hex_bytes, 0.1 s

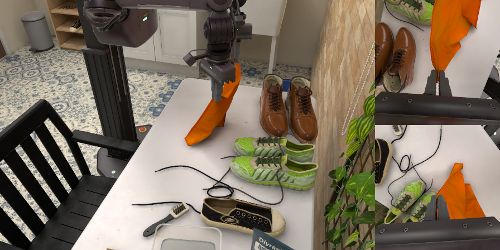R 74 528 784, 0 100 0, -48 0 87, 2. L 156 527 1022, 1 98 -22, -99 4 10, 5. Camera 775, -2 63 78, 100 2 0

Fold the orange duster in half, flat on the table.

79E8267017FB7FC754F367967C66F67D078D8B0FF0
